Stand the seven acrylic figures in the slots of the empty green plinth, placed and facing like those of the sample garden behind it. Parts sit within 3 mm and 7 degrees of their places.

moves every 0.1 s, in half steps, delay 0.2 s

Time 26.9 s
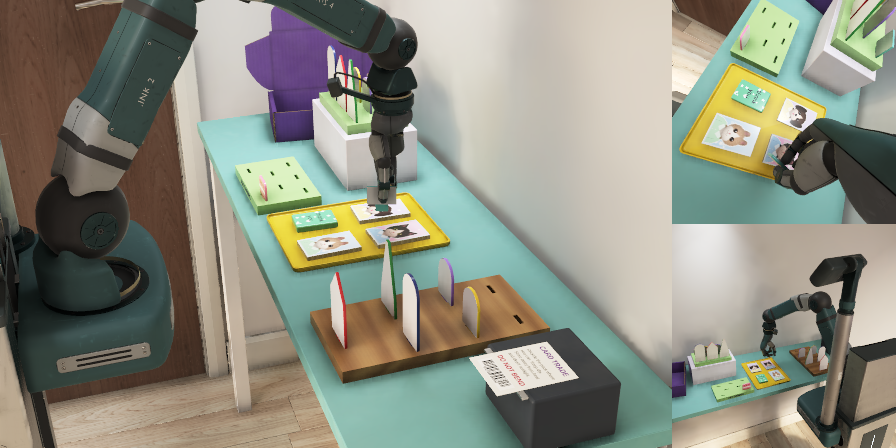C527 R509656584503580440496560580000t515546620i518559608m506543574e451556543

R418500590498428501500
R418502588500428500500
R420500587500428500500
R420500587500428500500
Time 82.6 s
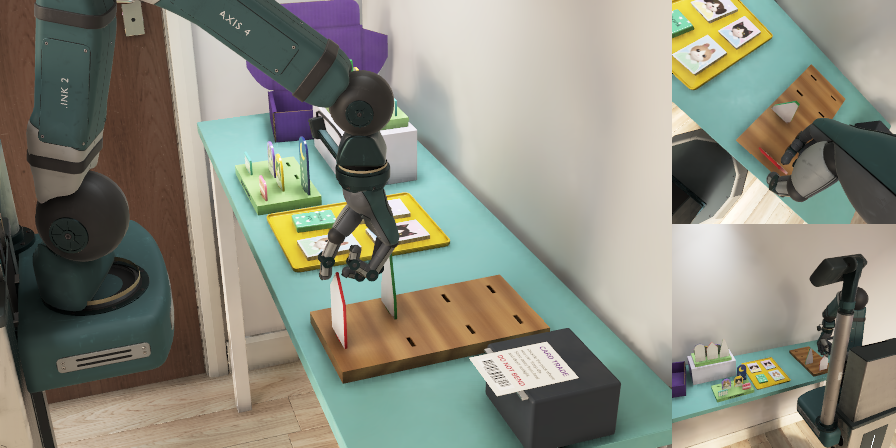C527 R495652508442580482576561524002t518534623i518559608m506544574e431545513

R496504500
hold
hold
hold
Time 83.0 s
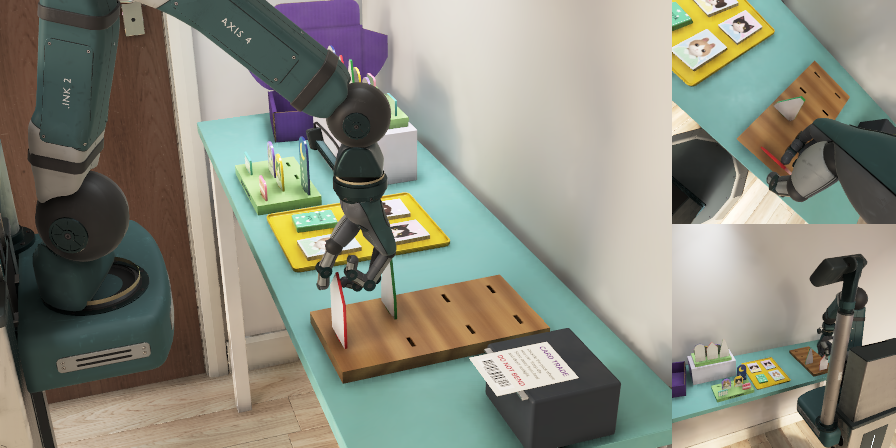C527 R494654508442580482576560524002t518534623i518559608m506544574e431545513

Rt500495501
Rt501509499
Rt501510498
hold
Rt501510497
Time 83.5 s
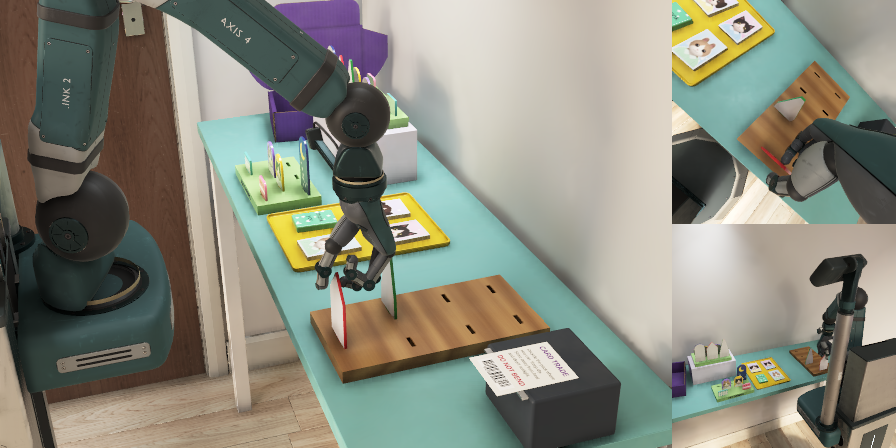C527 R494654508442580482576560524000t519539622i518559608m506544574e431545513

Rt501510497
Rt501510497
Rt502509497
Rt502509497i500499500
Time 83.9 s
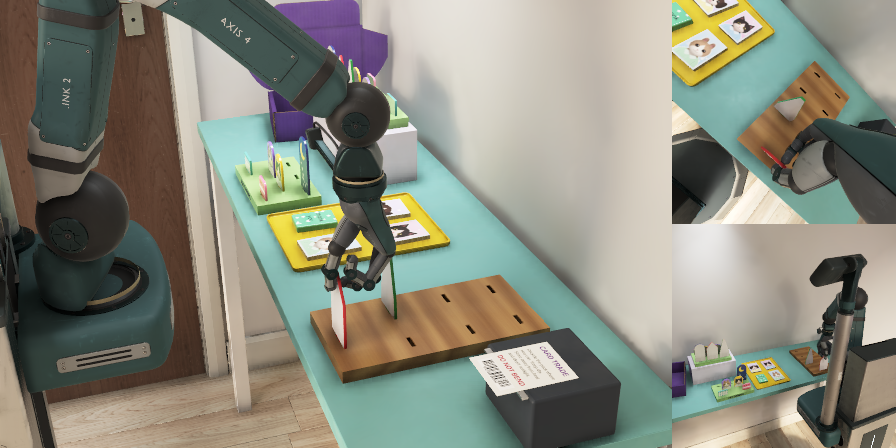C527 R495654508443580482576560524000t519547620i518560608m506544574e431545513

R499502498500498500500
Ri500498500
R499502498500500500500
R500500500
R500496500
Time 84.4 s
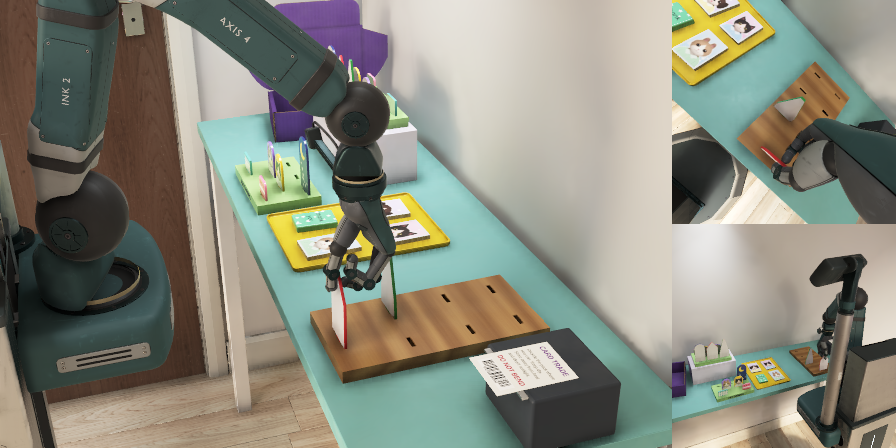C527 R495654508443580482576560524000t520548621i518560608m506544574e430545513

R500488500
R500466500
R499444503500498500500
R496426515500490500500
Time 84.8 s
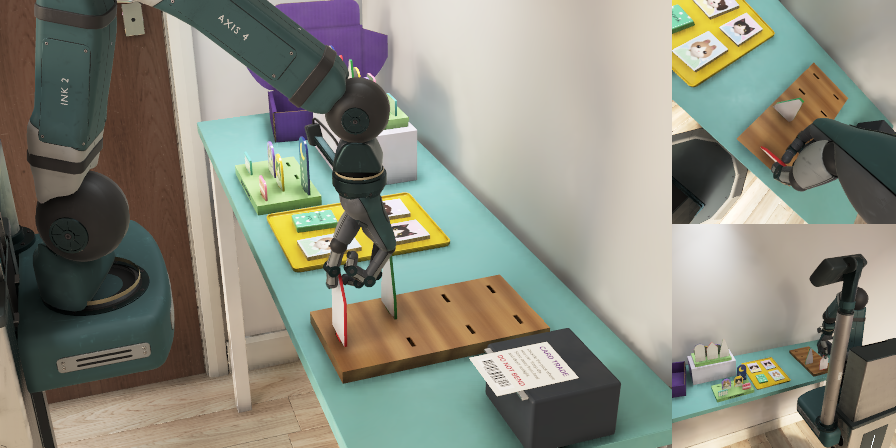C527 R495650508443580482576560524000t520548621i518561609m506544574e428544513

R495416531500480500500
R491412558501464502500
R486412583499446503500
R481424606501432502500
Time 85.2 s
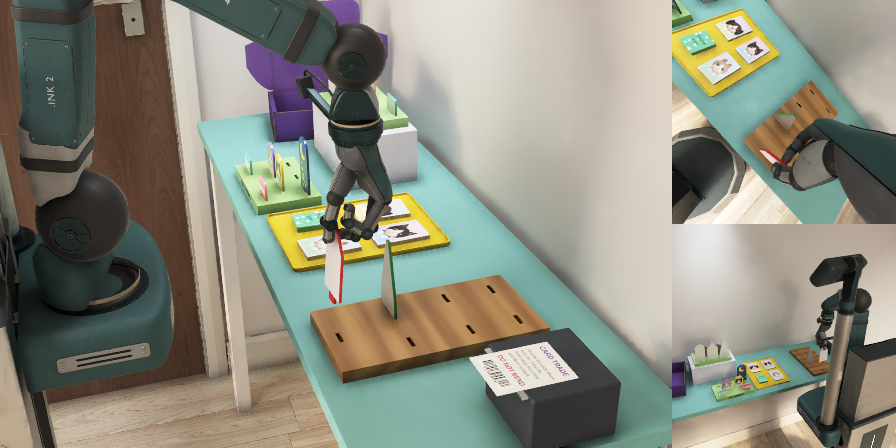C527 R494633515447580473572560536000t520548621i518561609m506544574e419544514

R478440618500426500500
R477464621500422500500
R477482621498420501500
R477494621499420503500
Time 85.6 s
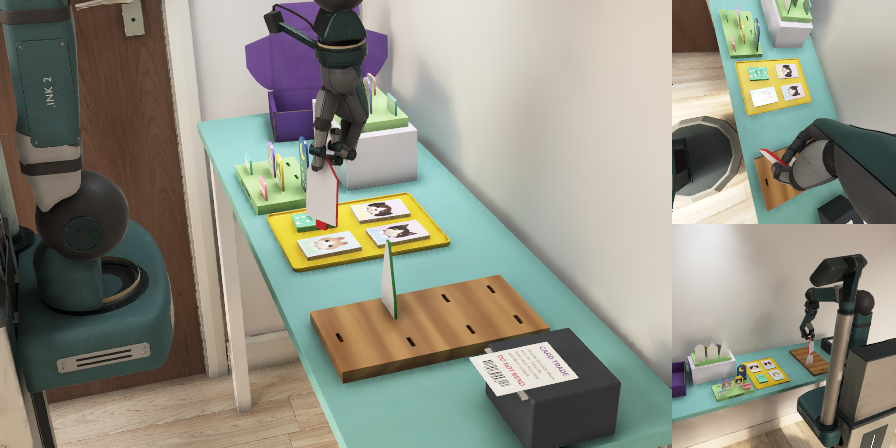C527 R490620538468580449543560568000t520548621i518561609m506544574e415544514

R477502619500422500500
R476504617500422500500
R477502616500420500500
R478502618500420500500
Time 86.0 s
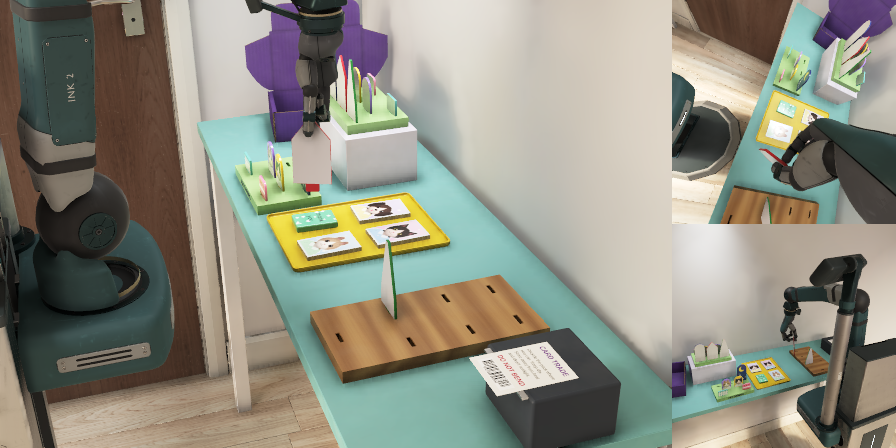C527 R487619563501580440498560580000t520548621i518561609m506544574e421544518

R477504616500420500500
R477504614500420500500
R478504614502420499500
R480502613502420499500
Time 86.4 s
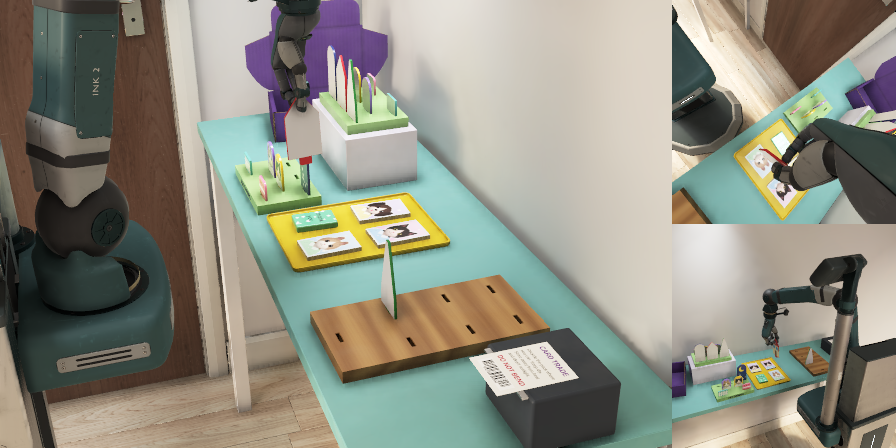C527 R483619588534580451454560565000t520548621i518561609m506544574e427545528

R479502611500420500500
R481504610500420500500
R483504609502422499500
R484508606502422499500
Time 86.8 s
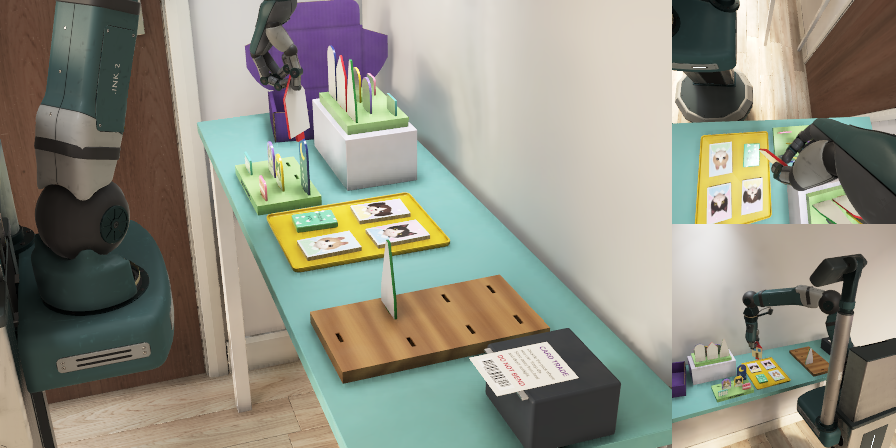C527 R480619613556580478425560528000t520548621i518561609m506544574e431550542

R485516601500426500500
R488526584500438500500
R492534564502452499500
R495528538502470499500
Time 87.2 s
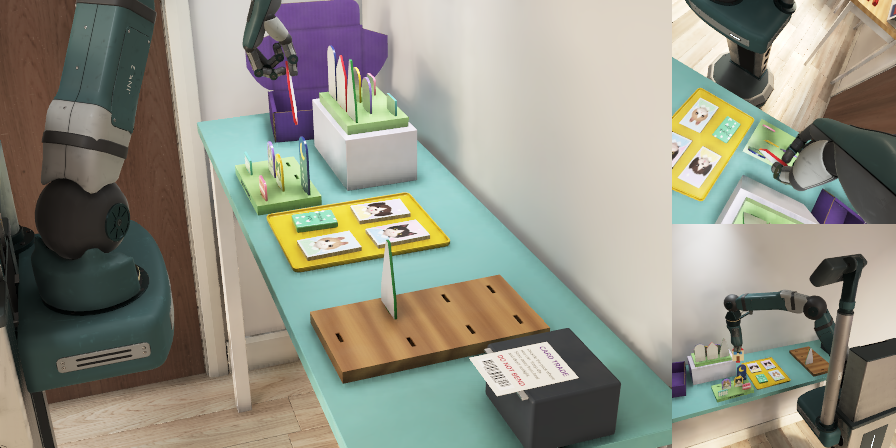C527 R477622636559580510421560486000t520548621i518561609m506544574e434557556

R498518519502486499500
hold
R500502500
R500500500500500500500
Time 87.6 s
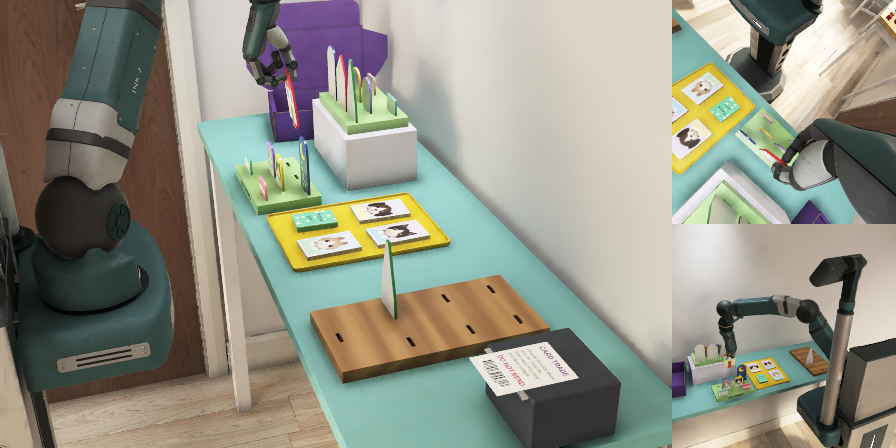C527 R476626642557580519424560475000t520548621i518561609m506544574e434559560

hold
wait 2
R499500498
R498504496500498500500
R496516497500496500500
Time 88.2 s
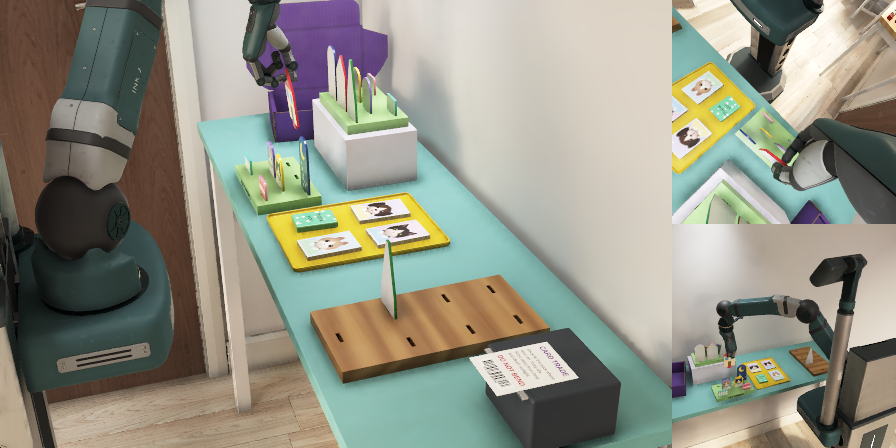C527 R476627642557580519424560475000t520548621i518561609m506544574e434559560

R495528498500496500500
R496546497
R499558498
R499564498
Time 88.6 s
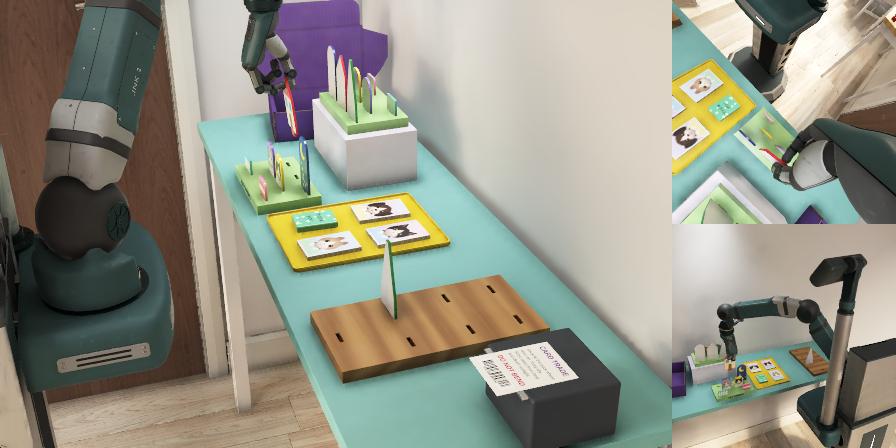C527 R475633641557580520425560473000t520548621i518561609m506544574e434559560

R500564500
R500556500
R500544500
R499530498
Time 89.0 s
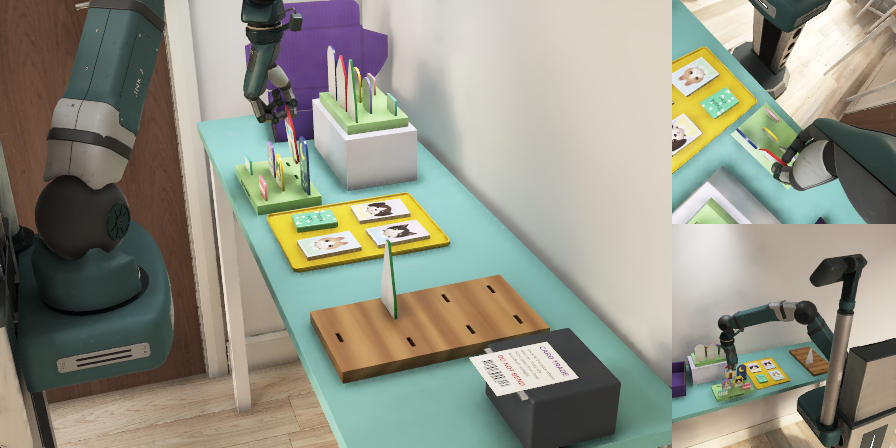C527 R476646641557580520425560473000t520548621i518561609m506544574e435561563

R499520498
R500514500
R503512501
R505510502
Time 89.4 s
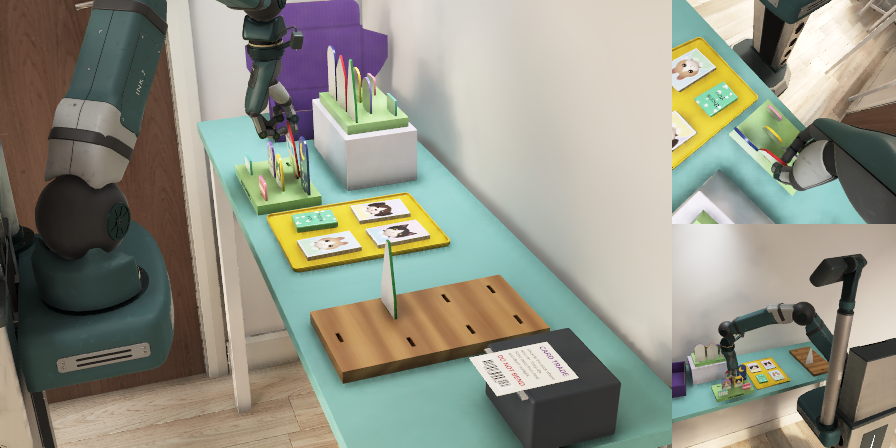C527 R475651641557580520425560473000t520548621i518561609m506544574e436562564

R511510504
R511508504
R508506503
hold
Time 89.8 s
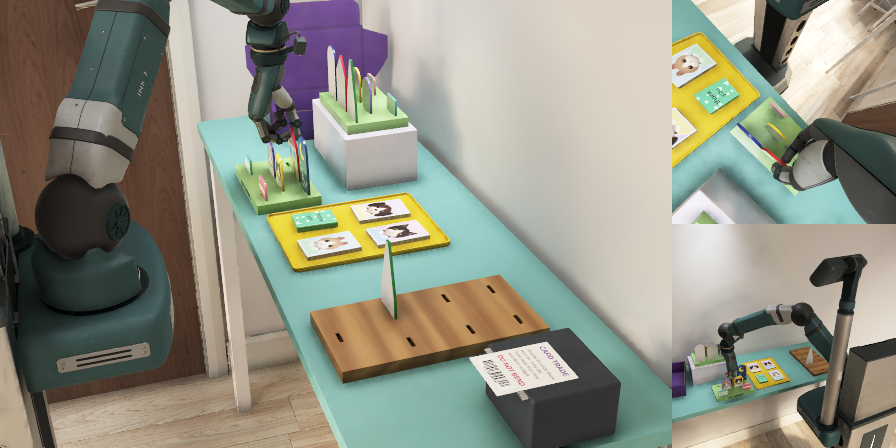C527 R477653642557580520425560473000t520548621i518561608m506544574e437564565

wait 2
Rt503488504i500499500
Ri500499500
Rt504487504
Rt501493502i500501500
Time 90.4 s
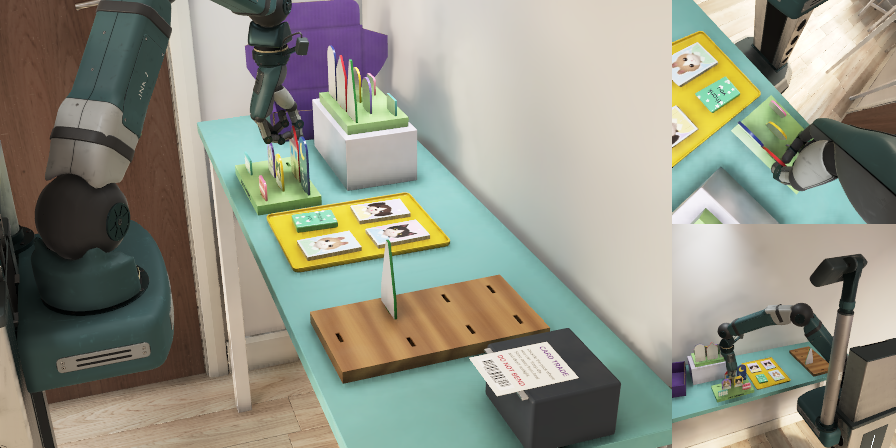C527 R477654642557580520425560473000t521544623i518560608m506544574e437564566

Rt496496501
Rt495496500
Rt494496500
Rt495496500
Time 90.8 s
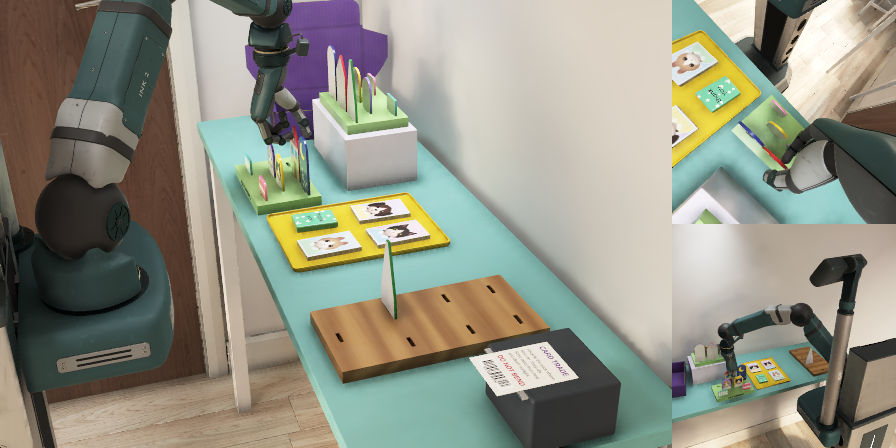C527 R478654642557580520425560473003t521534625i518561608m506544574e437564566

Rt496496500
hold
Rt499499500
Rt500501500
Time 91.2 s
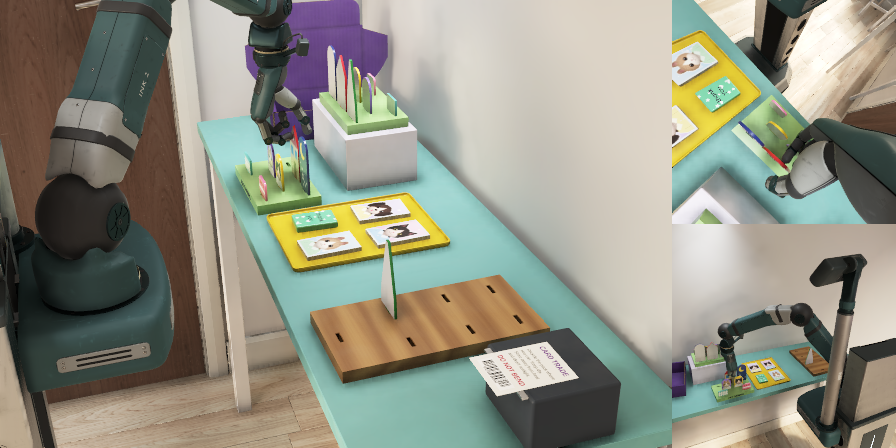C527 R478654642557580520425560473008t515529625i518561608m506544574e437564566

Rt500502499
R496500497
R494498496t500502499
R495492498
R497482499
R500462500
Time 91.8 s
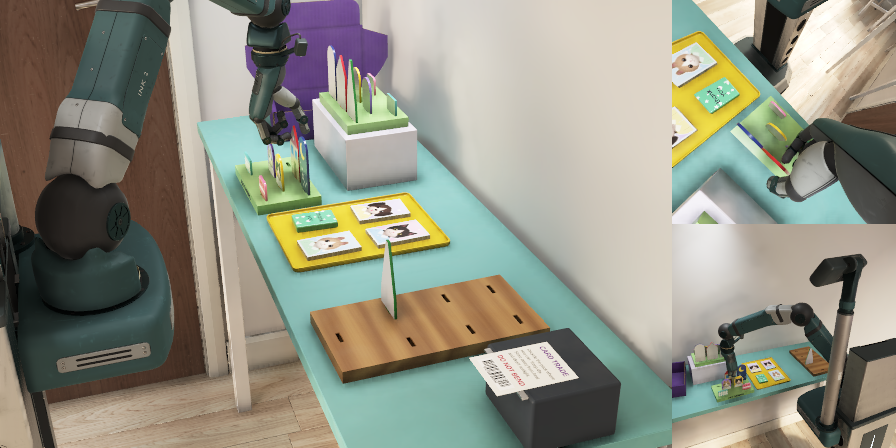C527 R477653642557580520425560473006t515531624i518561608m506544574e436563565

R502446499t500501500
R504448494500504500500
R505460484500514500500
R513478462500532500500
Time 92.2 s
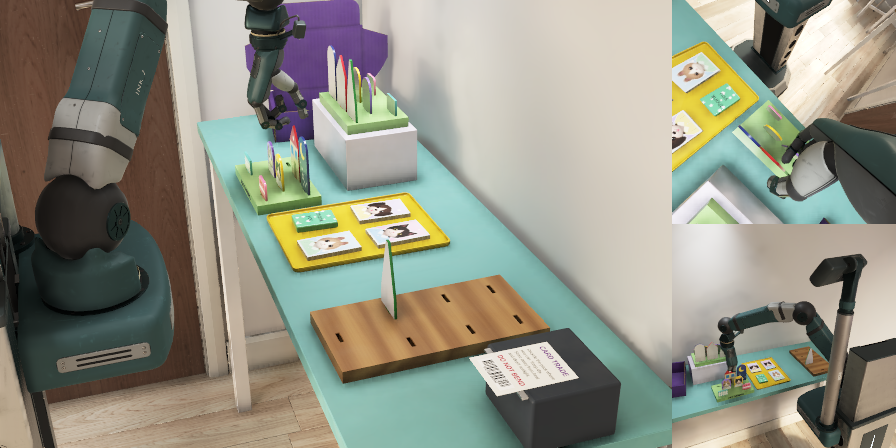C527 R477644641557580520424560474005t515532624i518561608m506544574e436561562

R519492439500550500500
R526498418500570500500
R534500403500582500500
R537500395500588500500
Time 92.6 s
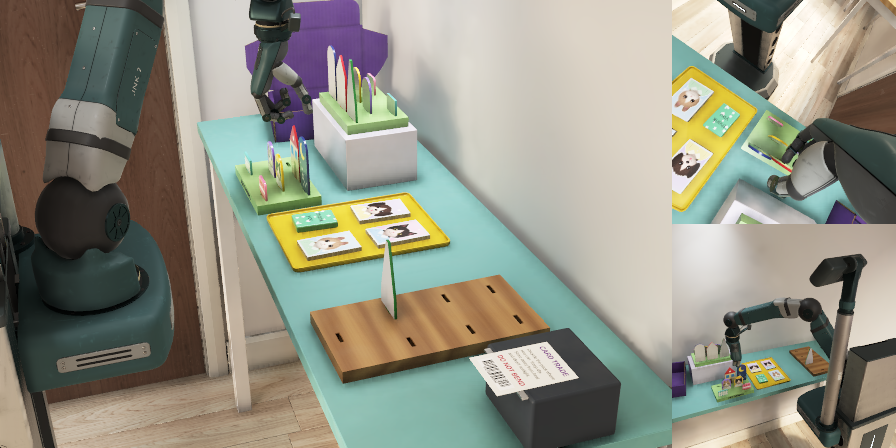C527 R481641628560580499420560502005t515532624i518561608m506544574e436556555

R539500394498590501500
R540500393498592501500
R542500392500592500500
R541498390500590500500
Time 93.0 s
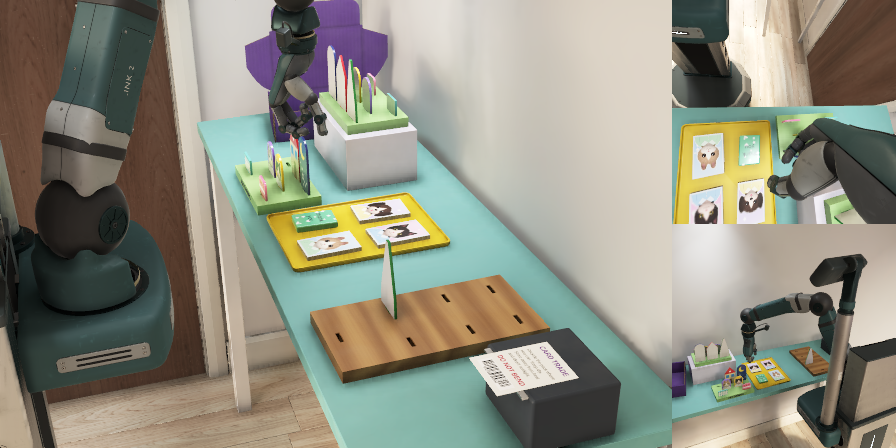C527 R489641604546580461439560551005t515532624i518561608m506544574e437551543

R543498389500590500500
R545500388500590500500
R544500386500590500500
R544498386500590500500
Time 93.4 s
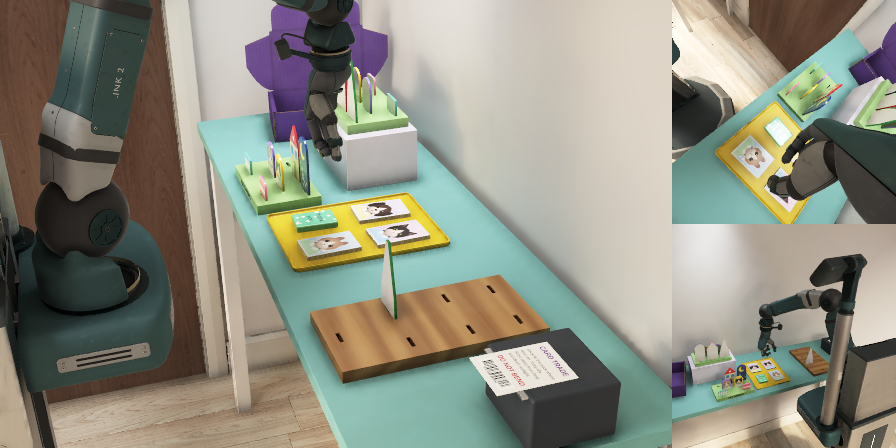C527 R496641579512580441485560579005t515532624i518561608m506544574e437548533

R545498384500590500500
R545500384500590500500
R544500382500590500500
R544500382500588500500
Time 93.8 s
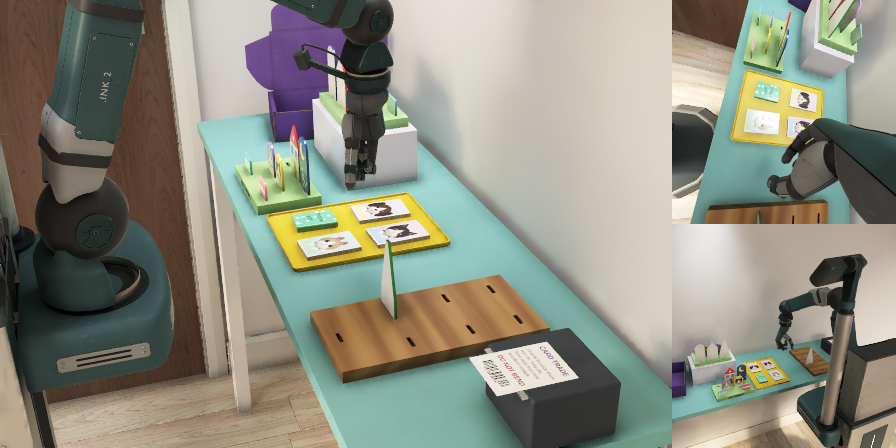C527 R504641554472580447537560571005t515532624i518561608m506544574e437547524

R541500386500584500500
R534500403500570500500
R525500425500554500500
R517500454500534500500
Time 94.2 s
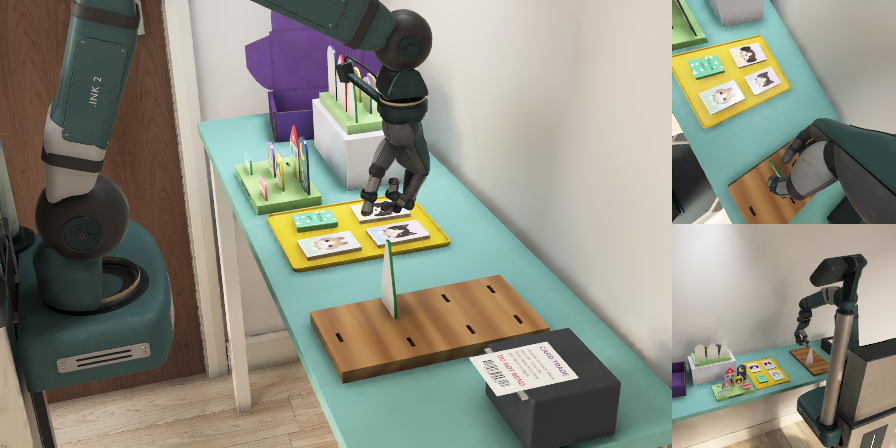C527 R511641531446580473571560536005t515532624i518561608m506544574e439547518

R509498478500516500500
R503498492500506500500
hold
hold
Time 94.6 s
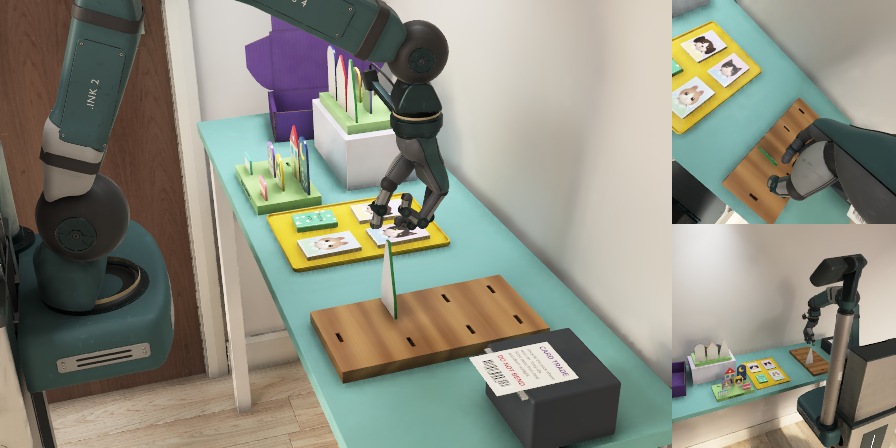C527 R513641525442580482576560523005t515532624i518561608m506544574e440547516

hold
R500510500t501488497i500496500
R500518500t501486489
R500514500t501486483
hold
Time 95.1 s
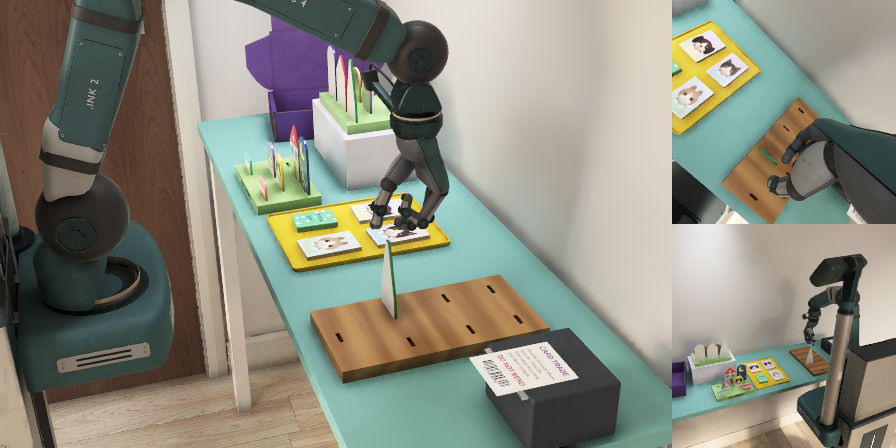C527 R513642525442580482576560523009t516527623i518559608m506544574e441547516

R500500500t500500492
Rt500507497
Rt501512499
Rt501513500
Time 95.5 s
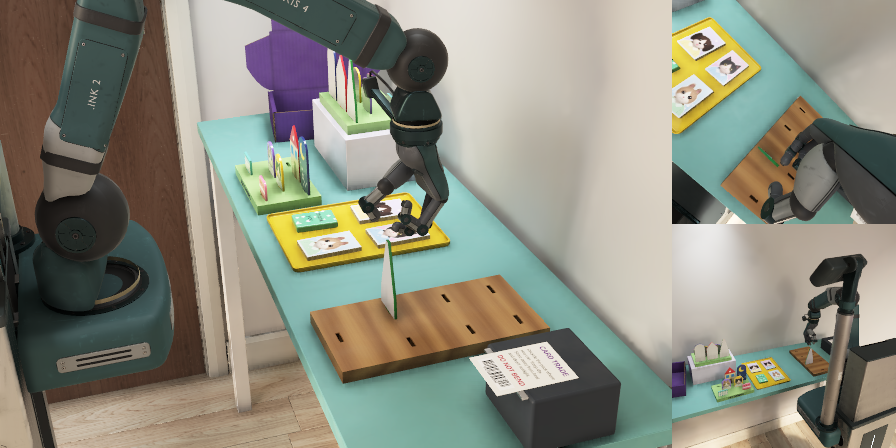C527 R513643525442580482576560523016t516519607i518557608m506544574e441547516

Rt498510503
Rt498511503
Rt498508504
Rt498504505
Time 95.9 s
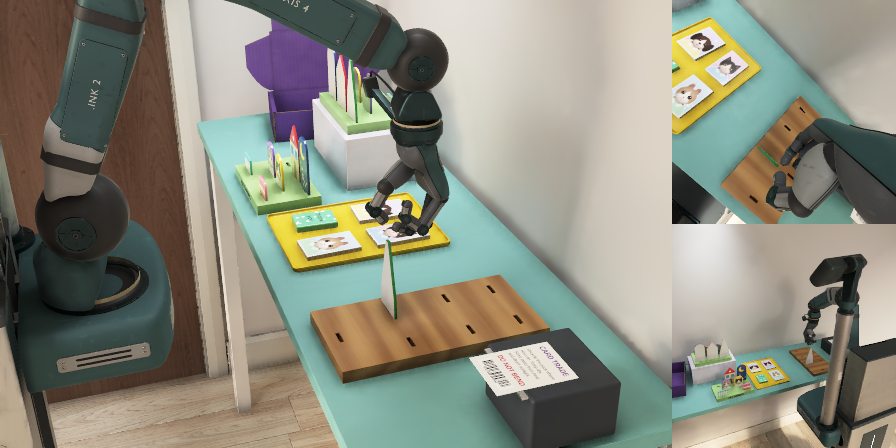C527 R513643525442580482576560524002t516533609i518557608m506544574e441547517

Rt497500506
Rt497498506
Rt498497505
Rt499497504
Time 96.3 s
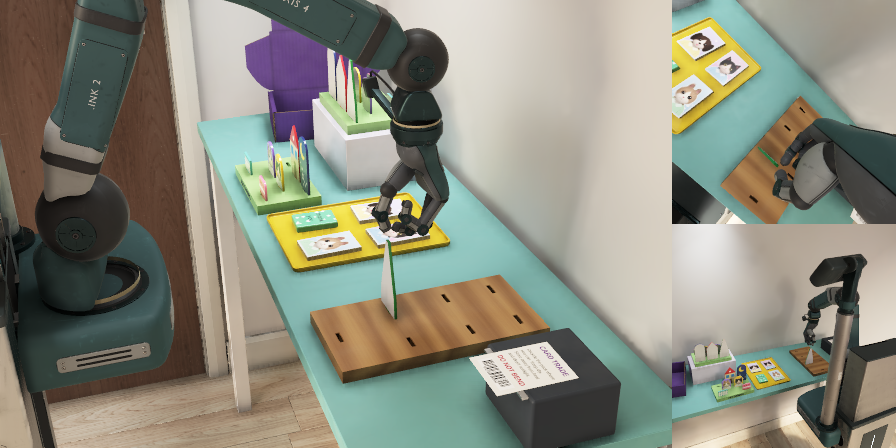C527 R513643525442580482576560524000t512536618i518557608m506544574e441547517

Rt499497503
Rt499497503
hold
Rt499498502
Rt500498501
Rt501500500
R500504500t501499500
R500508500t501500500
R501516502
R501526502t499500500
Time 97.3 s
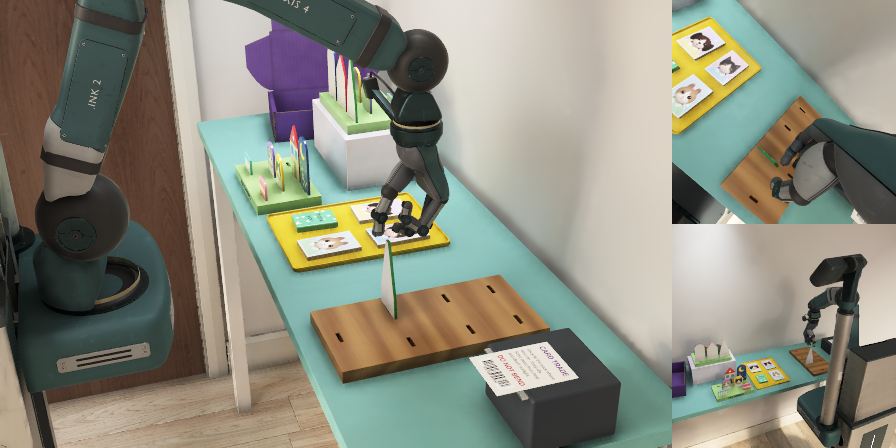C527 R513644525442580482576560524004t511531622i518557608m506544574e442548517

R500532500
R500530500
R497522499
R495516498
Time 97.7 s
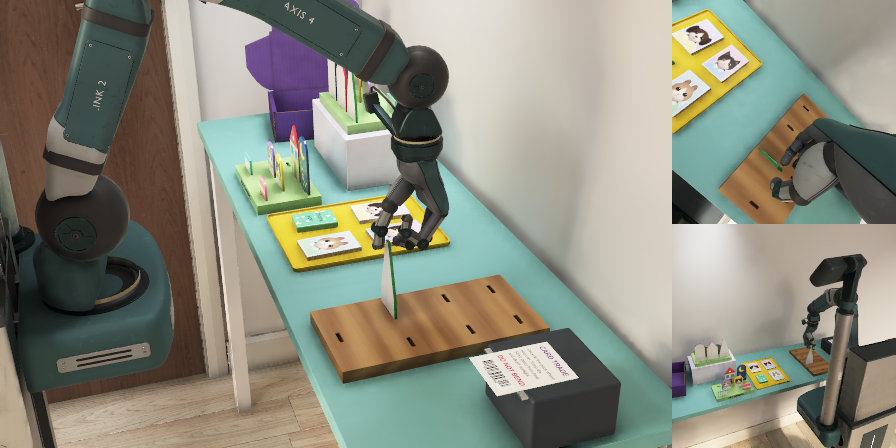C527 R513650525442580482576560523004t511531622i518557608m506544574e445548517

R495508498
R495502498
hold
hold
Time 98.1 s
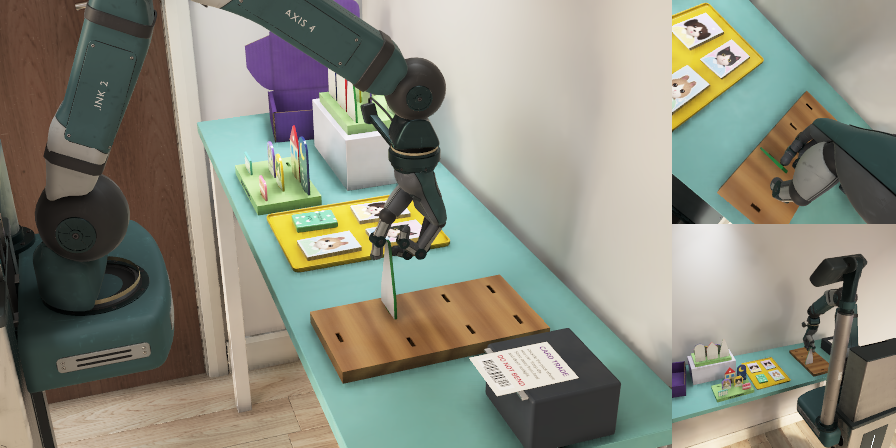C527 R512652525442580482576560524004t511531622i518557608m506544574e445548517

hold
Rt500494501
Rt502507500
Rt503510499
Rt503510499
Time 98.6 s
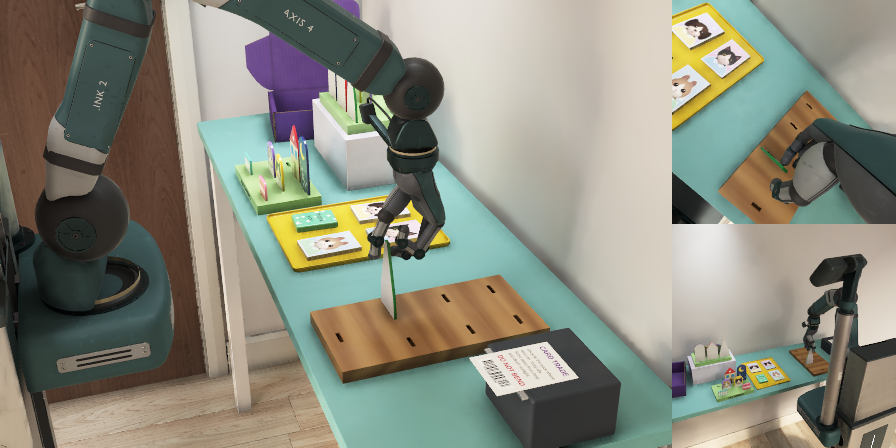C527 R512652525442580482576560524006t511530623i518557608m506544574e444548517

Rt503510498
Rt503510498
Rt503510498
Rt502509497
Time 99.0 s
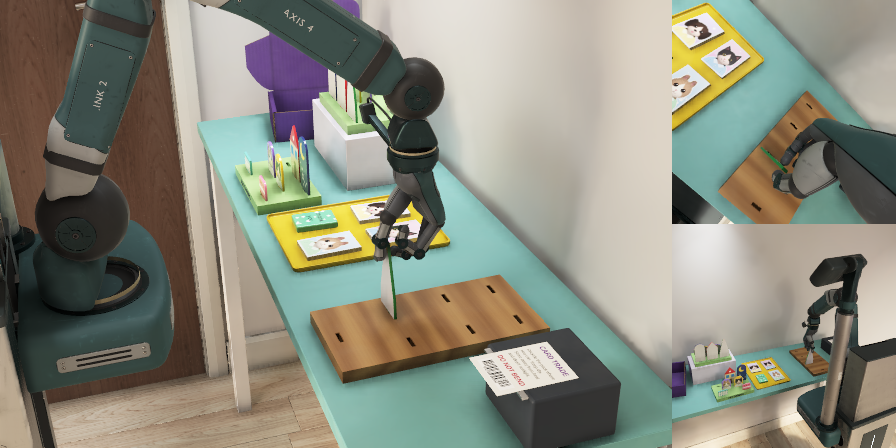C527 R512652525442580482576560524000t515543621i518557608m506544574e444548517

Rt502509497
Rt502509497
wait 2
R500496500
R500488500
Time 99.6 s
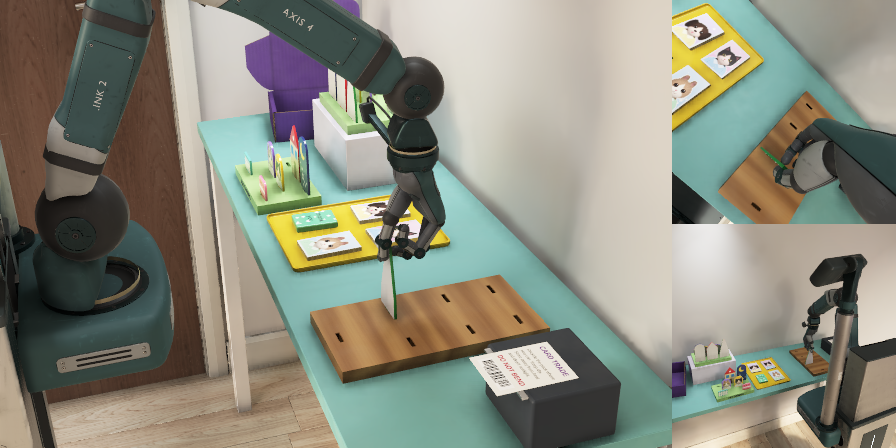C527 R512652525443580482576560524000t515546621i518559608m506544574e444548517

R500466500
R499442503500498500500
R495422516500490500500
R489414532500480500500
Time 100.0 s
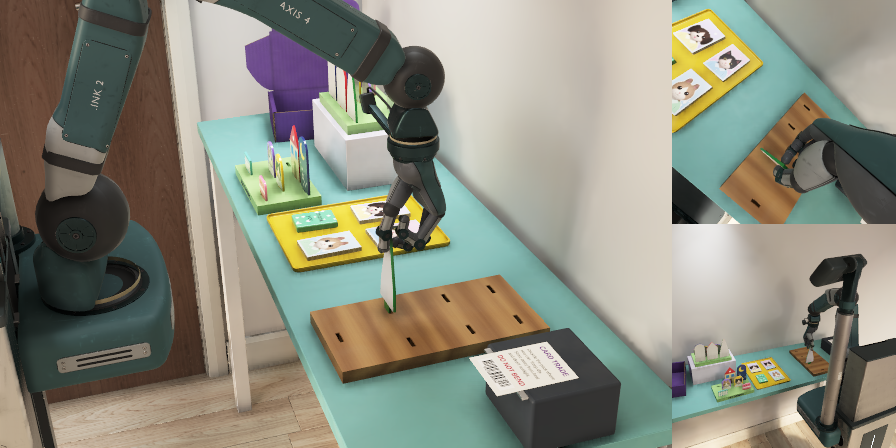C527 R512645525443580482576560524000t515547621i518560609m506544574e441547517

R481410561500462500500
R473412585499444503500
R465426605499432503500
R461442615500424500500
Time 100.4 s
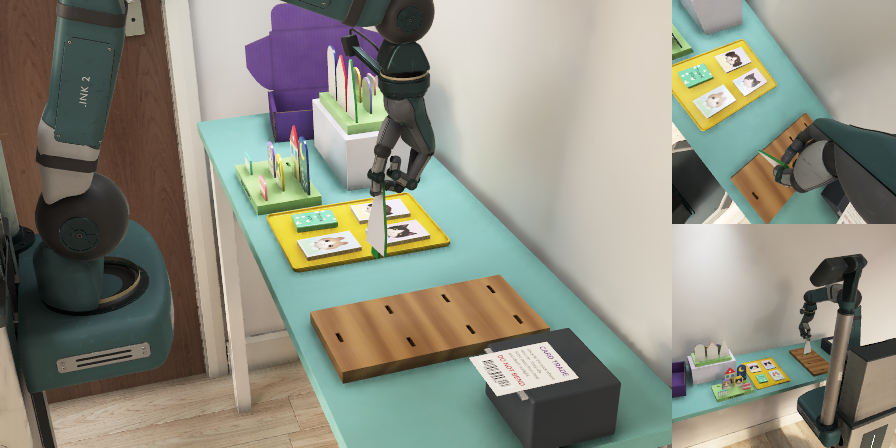C527 R508626536450580467567560544000t515547621i518560609m506544574e433545518

R459464619500422500500
R459486619498422501500
R458498617498422501500
R458502617500420500500
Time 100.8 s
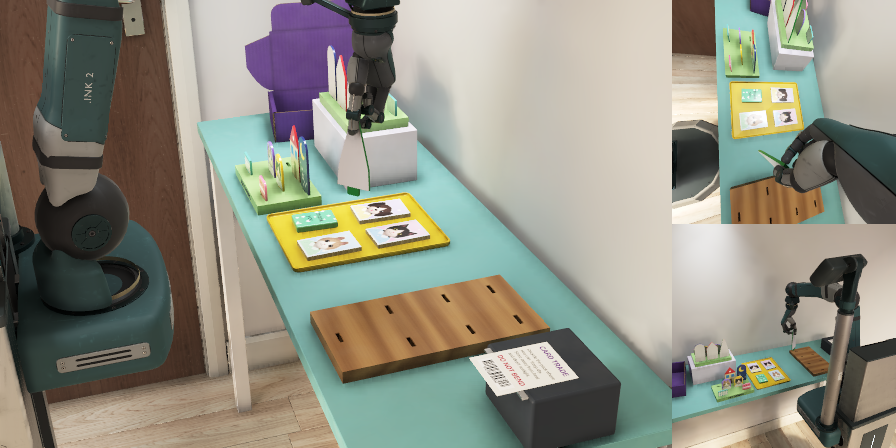C527 R501617560476580445533560573000t515547621i518560609m506544574e431545523

R457502615500420500500
R457502615500420500500
R456504614500422500500
R458504613500422500500
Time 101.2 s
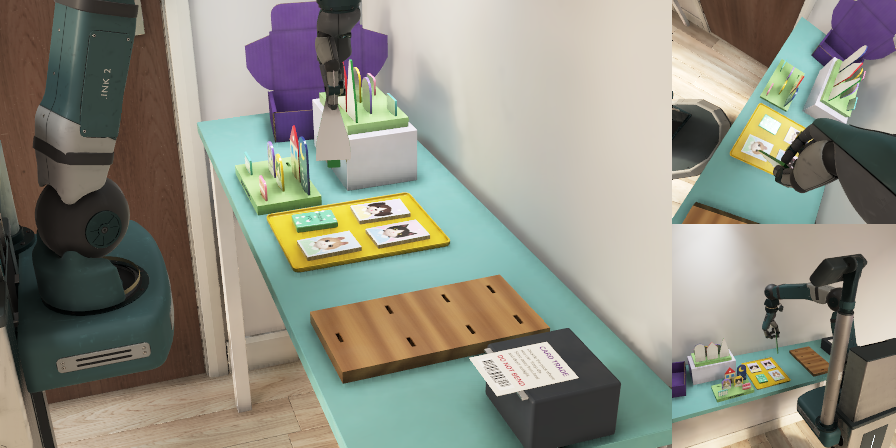C527 R493617585510580441486560579000t515547621i518560609m506544574e433547531

R460504612500420500500
R459504610500420500500
R459502610500422500500
R460502609500422500500
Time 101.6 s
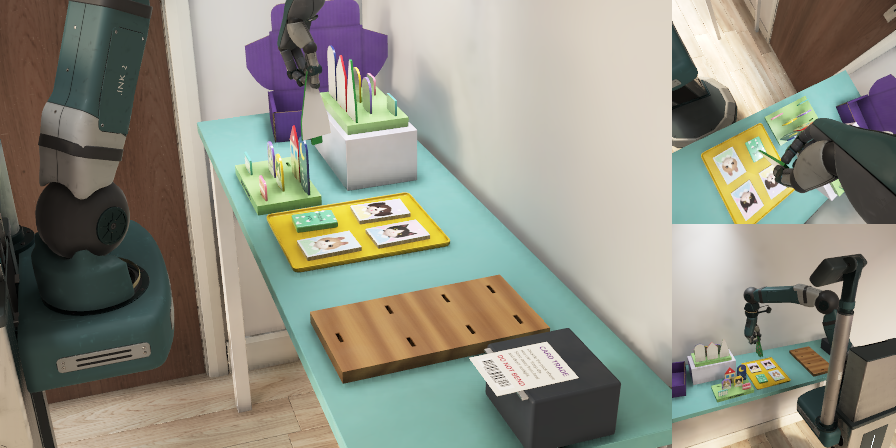C527 R486617610541580456445560557000t515547621i518560609m506544574e435551544

R462502608502420499500
R463502605502420499500
R464506603500422500500
R467516599500428500500
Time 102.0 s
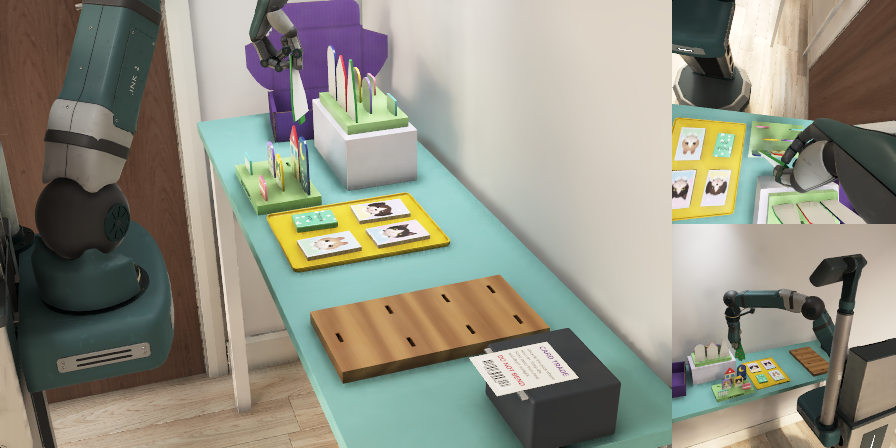C527 R478617634559580487422560517000t515547621i518560609m506544574e435558558

R473528585502438499500
R480534563502452499500
R489528537502470499500
R495518518500486500500
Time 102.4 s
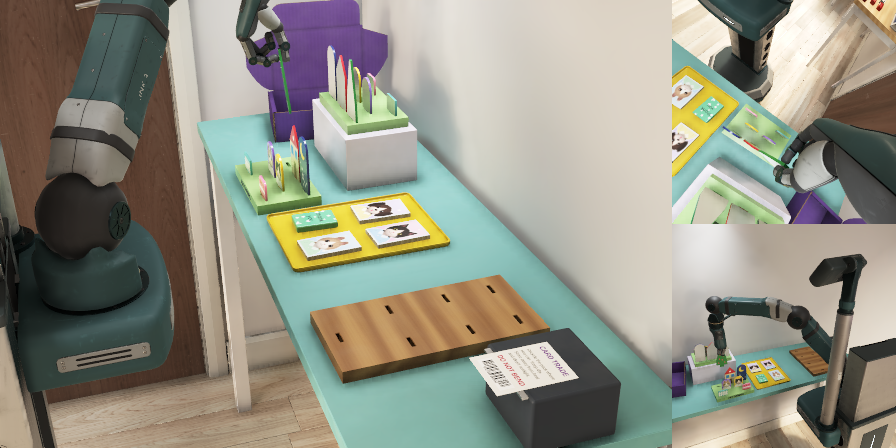C527 R472623654558580515423560480000t515547621i518560609m506544574e435568571

R498508505500494500500
hold
hold
hold
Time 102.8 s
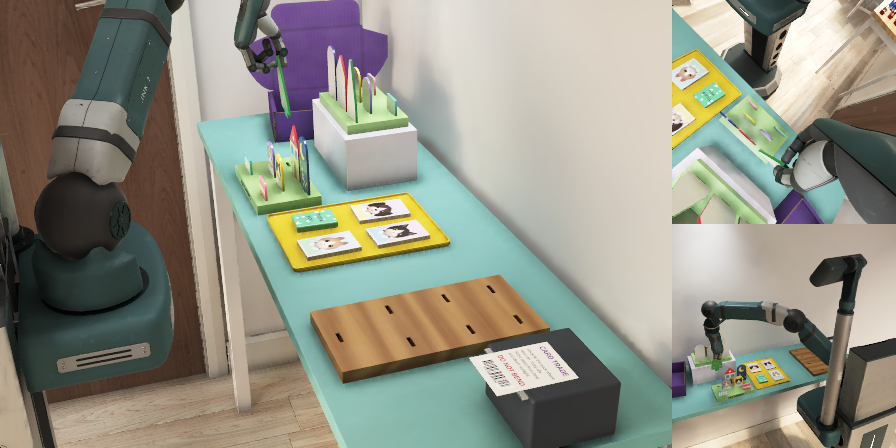C527 R471625656557580519424560475000t515547621i518560609m506544574e435570573

hold
R499500498
R497504499
R495516498
R494530496
R496544496500498500500
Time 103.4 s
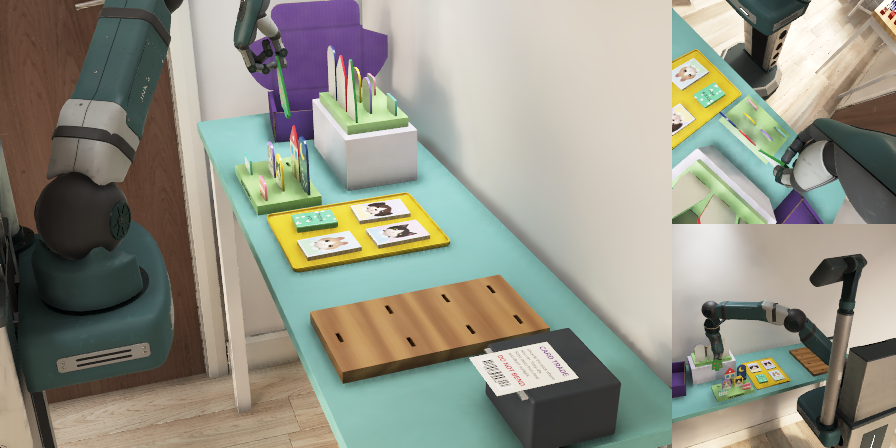C527 R471626656557580519424560475000t515547621i518560609m506544574e435569572

R499558498
R500566500
R500566500
R499556498
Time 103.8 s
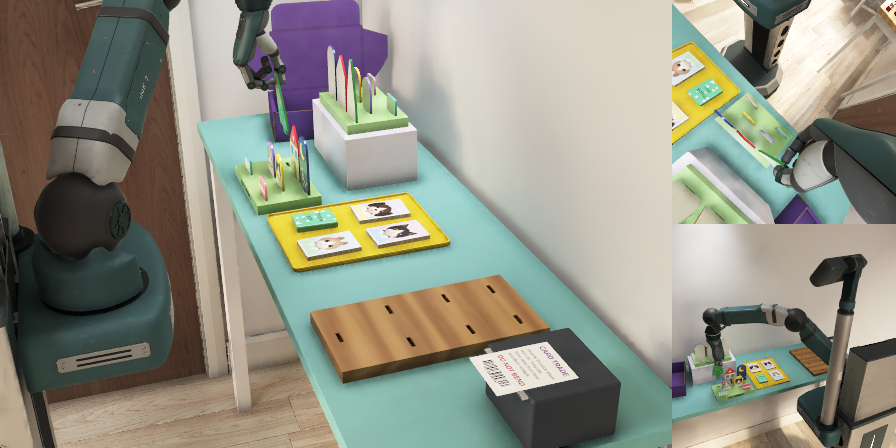C527 R470637656557580519424560474000t515547621i518560609m506544574e434569572

R499544498
R500530500
R500518500
R500512500
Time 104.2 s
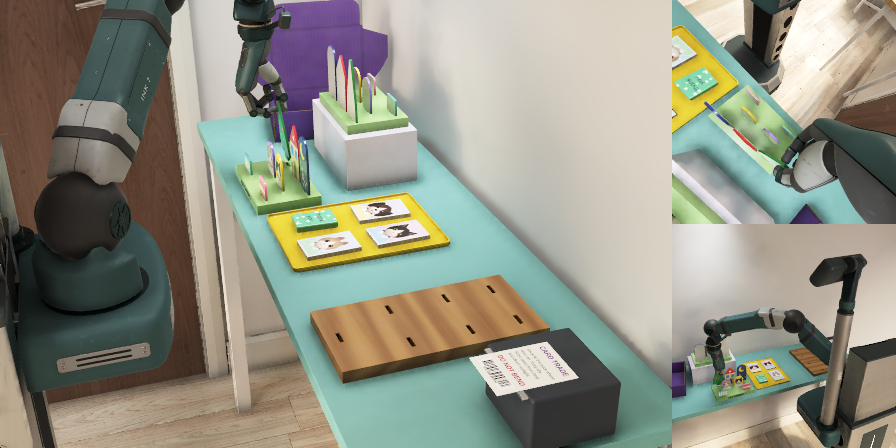C527 R470648656557580519424560474000t515547621i518560609m506544574e435571574

R502512499
R508512503
R512510505
R511508504
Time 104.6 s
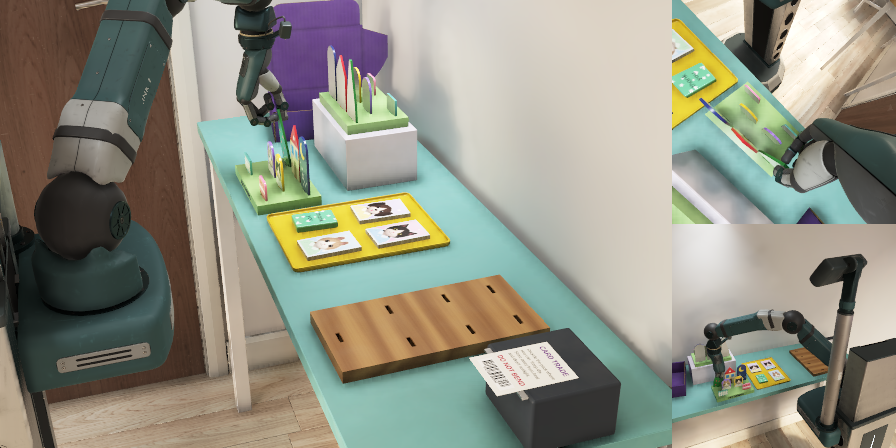C527 R471651656557580519424560474000t515547621i518560609m506544574e435572575

R508506503
R505506502
hold
hold
